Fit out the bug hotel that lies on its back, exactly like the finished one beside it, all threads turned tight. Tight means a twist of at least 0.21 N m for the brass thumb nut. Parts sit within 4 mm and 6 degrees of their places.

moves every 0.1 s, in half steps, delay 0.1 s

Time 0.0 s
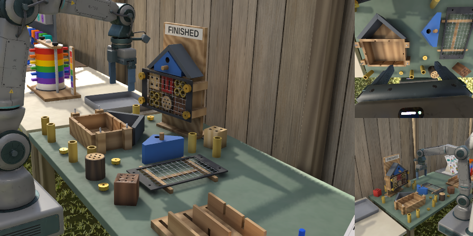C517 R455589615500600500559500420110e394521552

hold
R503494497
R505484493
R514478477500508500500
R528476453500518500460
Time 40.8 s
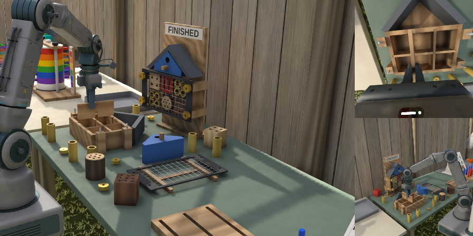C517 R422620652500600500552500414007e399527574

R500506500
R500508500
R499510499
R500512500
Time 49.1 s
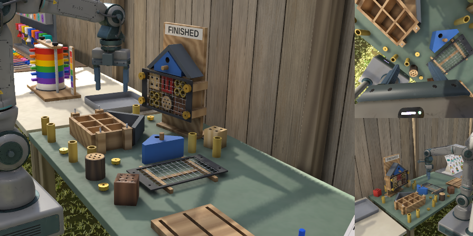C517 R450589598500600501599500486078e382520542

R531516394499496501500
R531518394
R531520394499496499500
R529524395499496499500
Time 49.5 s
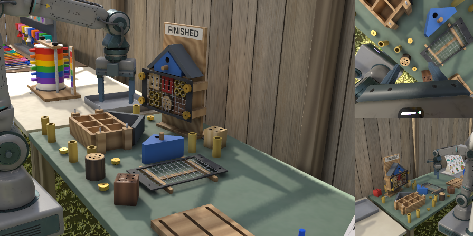C517 R456593575499600500599501489078e378521538

R529528395499496499500
R529534398
R528540399500496500500
R526552406
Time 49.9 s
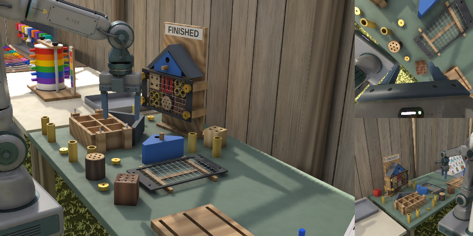C517 R463599552500600500600500492078e378521537

R524564416497498500500
R519574434497498500500
R514578453
R508572474
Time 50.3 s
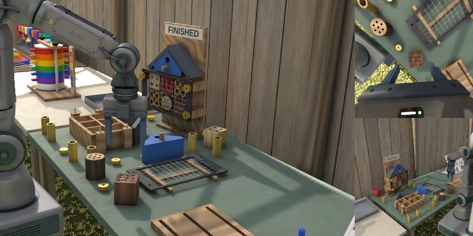C517 R467612535500600500600500494078e386520539

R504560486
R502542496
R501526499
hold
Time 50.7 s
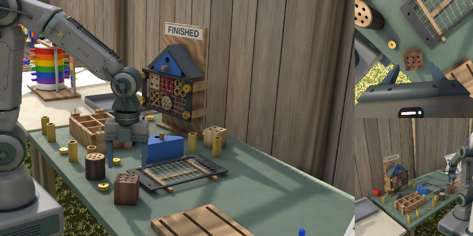C517 R469625531500600500600500494078e394521541

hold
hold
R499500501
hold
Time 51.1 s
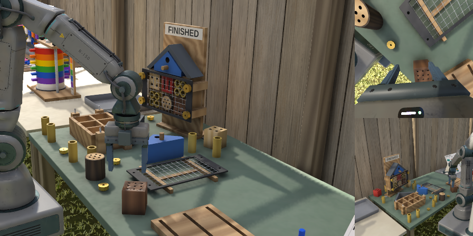C517 R469626531500600500600500494078e395521541

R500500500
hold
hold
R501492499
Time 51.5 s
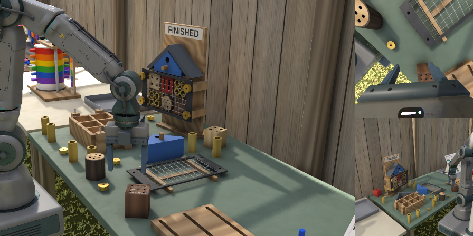C517 R469627531500600500600500494078e395521541

R502482496
R508478485500498500500
R516480470
R524488454500498500500
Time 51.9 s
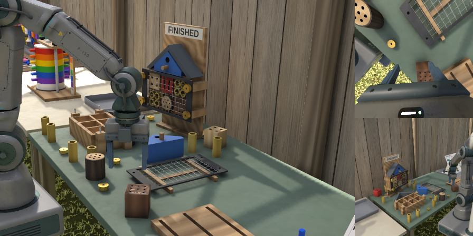C517 R469624529500600500600500495078e394521541

R527500446500498500500
R524514454500498500500
R517522468
R507520483
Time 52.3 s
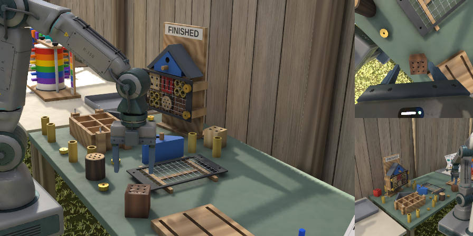C517 R475623519500600500600500496078e401522541

R502516493
hold
hold
hold
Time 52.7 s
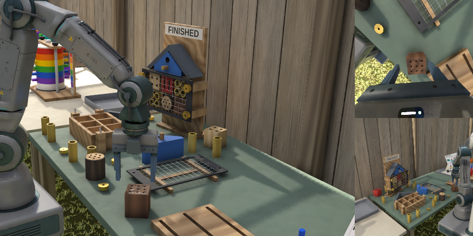C517 R475627517500600500600500496078e404523541

hold
hold
R505504493
R508512488
R509524486
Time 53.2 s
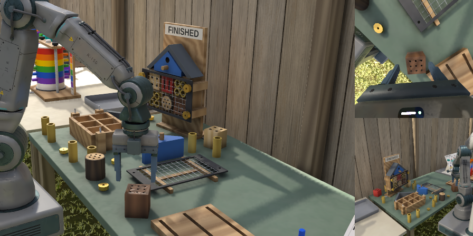C517 R476627516500600500600500497078e405523541

R506532489
R505528493
R500518497
R500508500
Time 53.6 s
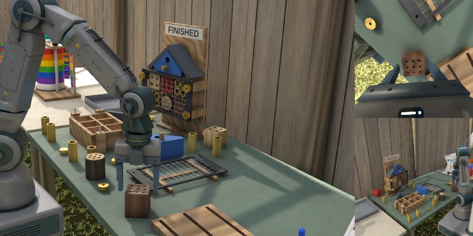C517 R477633514500600500600500496078e410524541

R500504500
hold
hold
R500500500500500500474
